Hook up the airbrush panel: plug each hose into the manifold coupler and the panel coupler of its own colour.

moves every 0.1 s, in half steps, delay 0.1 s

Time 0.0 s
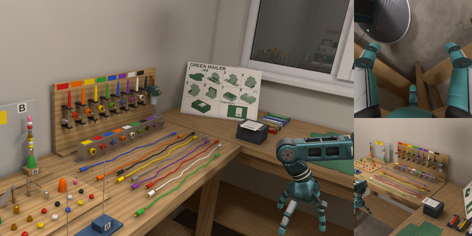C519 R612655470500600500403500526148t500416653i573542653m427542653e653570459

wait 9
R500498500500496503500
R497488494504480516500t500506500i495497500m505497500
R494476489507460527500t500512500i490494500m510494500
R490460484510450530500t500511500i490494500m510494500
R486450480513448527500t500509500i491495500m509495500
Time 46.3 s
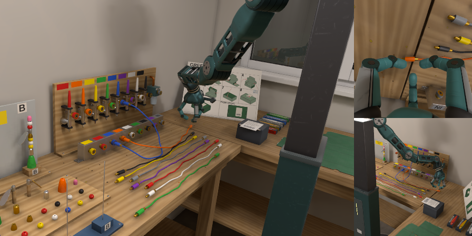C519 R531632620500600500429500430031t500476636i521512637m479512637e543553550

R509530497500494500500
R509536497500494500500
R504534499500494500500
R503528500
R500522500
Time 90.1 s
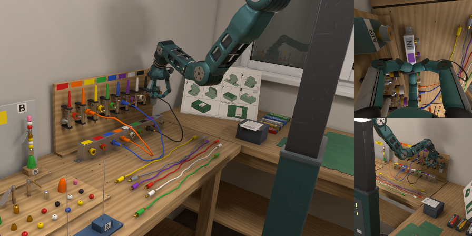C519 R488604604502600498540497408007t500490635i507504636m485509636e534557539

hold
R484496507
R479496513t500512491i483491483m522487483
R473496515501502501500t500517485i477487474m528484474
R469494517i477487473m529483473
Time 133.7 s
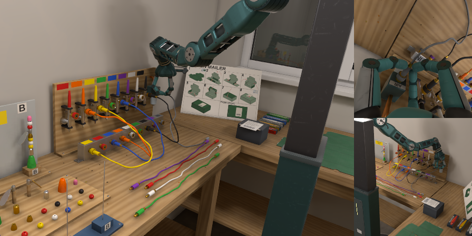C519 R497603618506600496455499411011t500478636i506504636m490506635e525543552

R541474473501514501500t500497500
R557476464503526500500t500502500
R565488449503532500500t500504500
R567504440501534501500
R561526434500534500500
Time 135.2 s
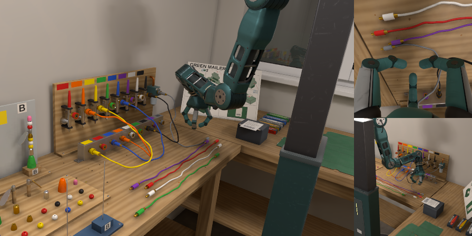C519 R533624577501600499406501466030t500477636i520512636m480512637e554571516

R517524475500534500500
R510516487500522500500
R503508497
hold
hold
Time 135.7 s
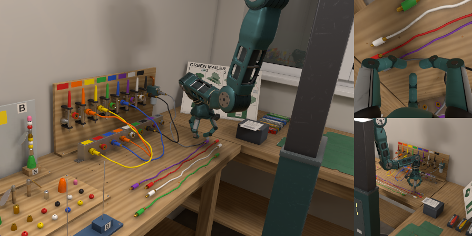C519 R538631570501600500400501492030t500477636i520512636m480512637e556571513

hold
R503516503499498501500t500505500i496498500m504498500
R506530506499494501500
R506536506501494501500t500501500i498499500m501499500
R504536504503494500500t500504498i493496496m507496496
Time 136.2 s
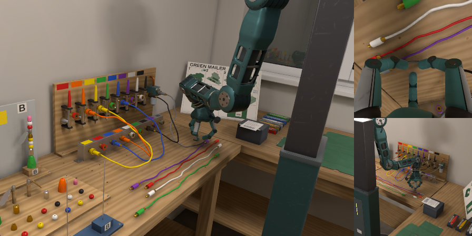C519 R538636570500600499401500489023t500481636i517510636m483510637e556571514

R503532500500494500500t500501500i498499500m501499500
R500526500500494500500t500503498i495497497m506497497
R500518500t500508495i489494493m511494493
R500510500t500499501i502501501m498501501
Rt500497504i505503504
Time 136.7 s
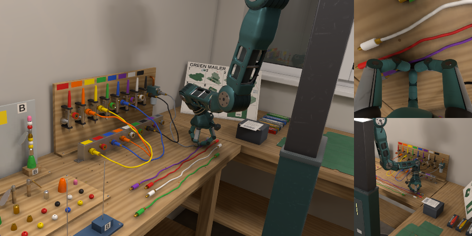C519 R539643571500600500401500485006t500487632i509505631m492505632e556571514

Rt500494506i507504505
Rt500494505m495503503
Rt500493505m496502503
Rt500496504i499500500m497502503
Rt500502503i496498500m502499502
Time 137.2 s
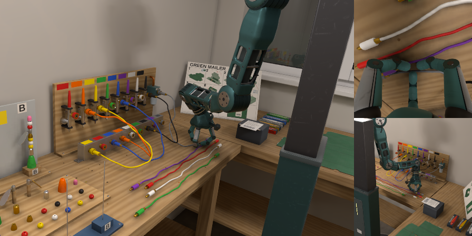C519 R539642570500600500401500485016t500484634i515509636m486508634e556571514

Rt500503502
Ri496498500m503498501
Rt500498501i496498500m503498501
Rt500497501i496498500m503498501
Ri496498500m503498501
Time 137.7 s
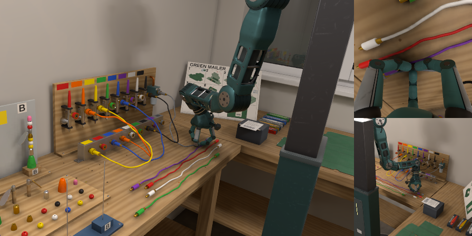C519 R539642571500600500401500485009t500487635i511506636m489507635e556571514

Ri496498500m503498501
Ri496497500m503498502
Ri496497500
Ri495497499m499501501
Ri495497499
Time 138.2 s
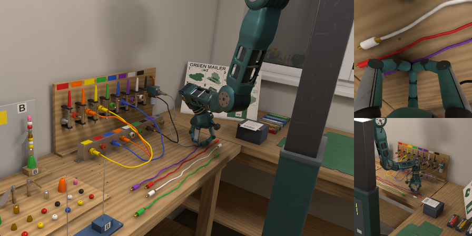C519 R539642571500600501401500485004t500485635i506503637m492504636e556571514

Rt500501500i497498497m501499499
Rt500500501i498499499m499500501
Rt500504501i496498499m503498501
hold
Rt500504501
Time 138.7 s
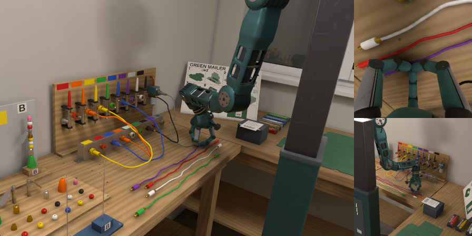C519 R539642571500600500401500485002t500488635i504503638m492505636e556571514

Rt500504501i498499498m499500500
Rt500504501
R500502500t500504500
R497492500t500502499i494497496m504498498
R483486508t500505496i489493491m509495494
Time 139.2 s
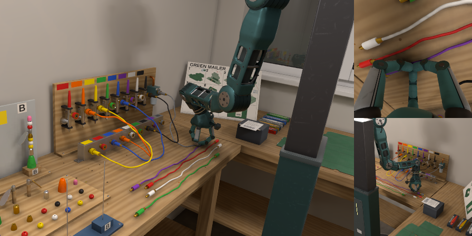C519 R539642571500600500401500485000t500492637i505503638m491505636e556571514

R465486518t500509493i484491486m513492490
R445490529t500509493
R433494538
R432498539i487492487m513493490
R440500536
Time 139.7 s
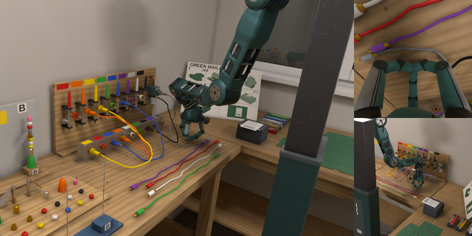C519 R526639578500600500401500485000t500492636i504502637m492504636e549569522

R457506525i487493488m512493490
R477514511t500504497i493496493m507496495
R491514503t500500499i495497497m502499498
R499508501t500504497i490494493m507496495
R500504500t500509494i485491488m512493491
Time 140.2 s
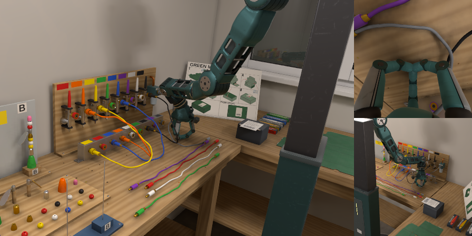C519 R518641582500600500401500485000t500491636i505503638m492505636e540563531

R500502500i484491487m513493490
hold
Rt500509493
hold
R501490499501502501500t500506494i488493489m510494491
R503478497504504501500t500499498i499499495m502499496
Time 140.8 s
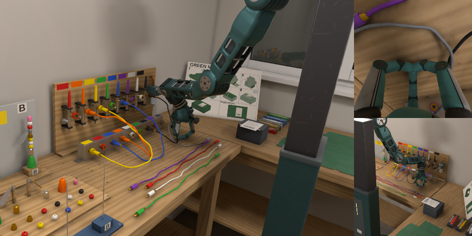C519 R518642582500600500401500485000t500492636i504502638m492504636e540563531

R509474489504504501500t500492500i509505498m494504499
R519474473504506501500t500491501i511507499m492505500
R527482462506506503500m493504502
R533492456504506504500
R534498455503506503500
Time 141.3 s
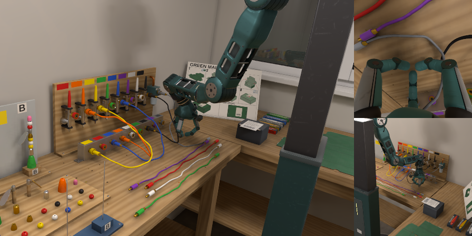C519 R522636577498600504401498489016t500483636i513508636m486508636e547568523

R533500456504506501500
R529500463506506503500
R523500472504506504500
R513502482
R504506493
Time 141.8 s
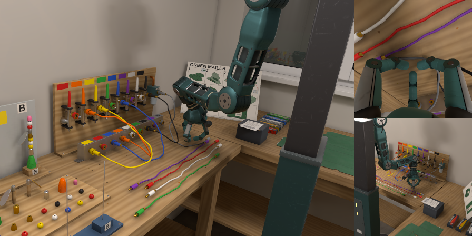C519 R530635567495599509400495495019t500482636i515509636m485509636e557572510

R500506500
R499504501
hold
hold
R500506500497500497500t500499500i501501500m499501500
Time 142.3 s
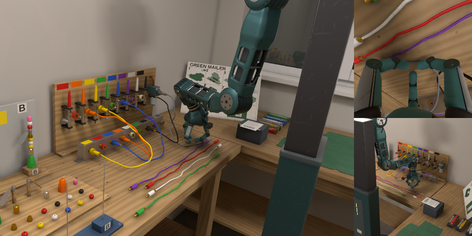C519 R530636566495599509400495495019t500482636i515509636m485509636e557572510

R500514500496500496500t500497500i502501500m497501500
R500518500493500496500
R500518500490500496500
R500518500490500496500
R500516500493500496500
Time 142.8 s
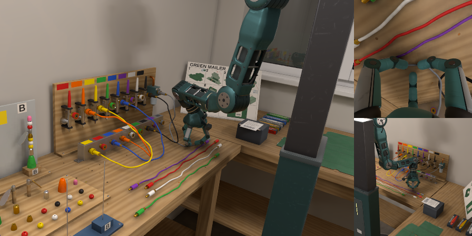C519 R530640566498600503400498496024t500479636i517510636m483510636e555571513

R501512499
R500506500
hold
R500502500
hold
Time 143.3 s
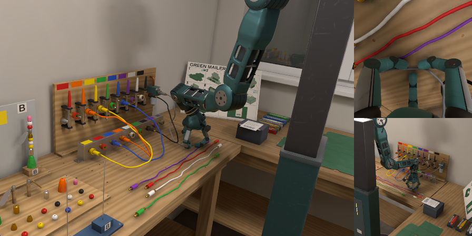C519 R530643566500600500400500496024t500479636i517510636m482510637e553571515

hold
Rt500504500i498499500m502499500
Rt500506500i496498500m504498500
hold
Rt500504500i496498500m504498500
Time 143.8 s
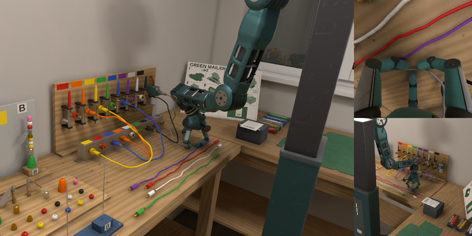C519 R530643566500600500400500496020t500482636i516509636m484509636e553571515

Rt500504500i496498500m504498500
Rt500504500i496498500m504498500
Rt500504500i496498500m504498500
Rt500504500i496498500m504498500
Rt500504500i496498500m504498500
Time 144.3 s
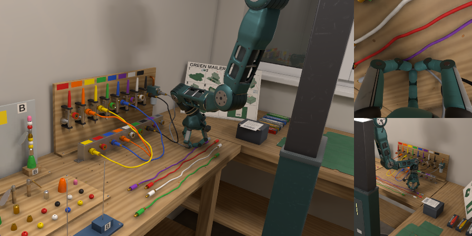C519 R530643566500600500400500496007t500488636i510506636m489506636e553571515

Rt500505500i496497500m505497500
Rt500505500i495497500
Rt500501498i498499498m502499498
R500504500t500506495i492496494m508495494
Rt500510493i488493490m513493490
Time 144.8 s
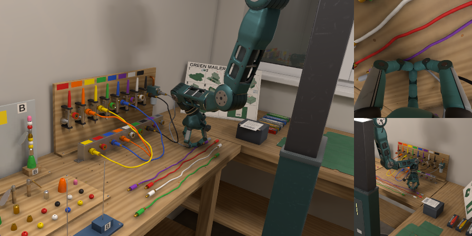C519 R530642566500600501400500495004t500491638i509505638m491505638e553571515

Rt500512492i485491488m516491488
hold
hold
R494502506499496499500
R486502514499492499500
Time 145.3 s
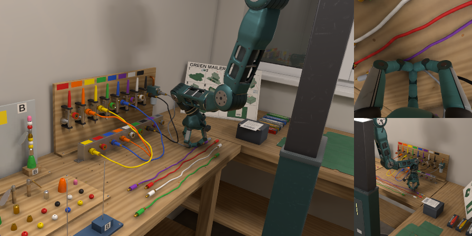C519 R530642566500600501400500496002t500491637i507504637m491505638e553571515

R476502527500490500500
R470502532500490500500
R467502535500490500500
R464502535500490500500
R464502535500490500500
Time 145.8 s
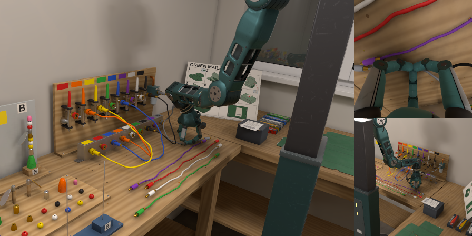C519 R524642572500600500401500487002t500491637i507504637m491505638e548568521

R466502534500490500500
R474500528500492500500
R480500520500492500500
R489500511
Rm515491487
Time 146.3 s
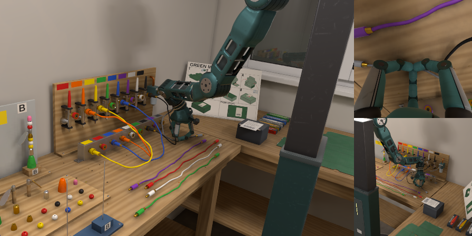C519 R517642580500600500402500479002t500491638i507504637m491505638e540564529

hold
hold
hold
Rt500510492i488493489m513492488
Rt500501495i497498494m505497493
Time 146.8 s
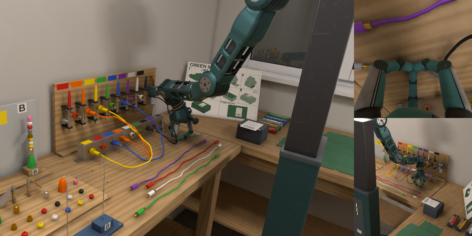C519 R516642580500600500402500478002t500491638i507504637m491505638e540564529

Rt500490498i508505498m493504497
Rt500485500i513507500m489507499
Rt500485502i514508502m488507501
Rt500493501i508505502m492504502
Ri503502500m497502501
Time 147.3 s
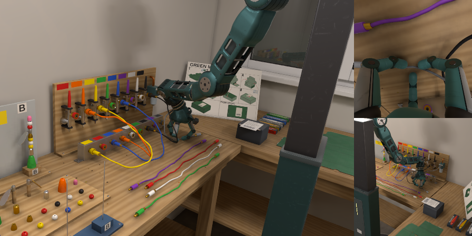C519 R516642580500600500402500478029t500476637i519511636m481511636e540564529

hold
hold
hold
hold
R500496500
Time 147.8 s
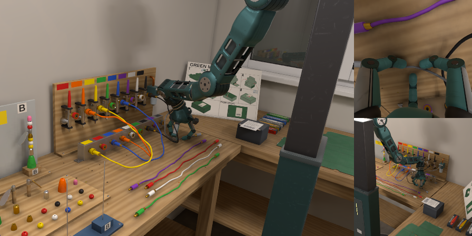C519 R516642580500600500402500478031t500476637i521512636m479512637e540564529

R500486500
R500472500
R503456503500498500500
R507440504501494499500
R515428513503492497500
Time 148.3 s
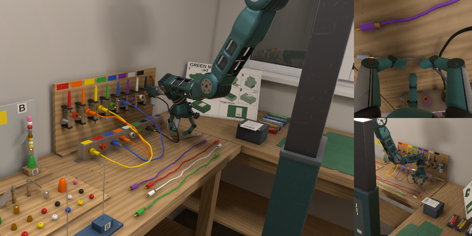C519 R517635581501600500403501477032t500476637i521512636m479512637e541565528

R527422524501492496500
R542442537501500496500
R559488551503512497500
R563526556503520497500
R553540548503524497500
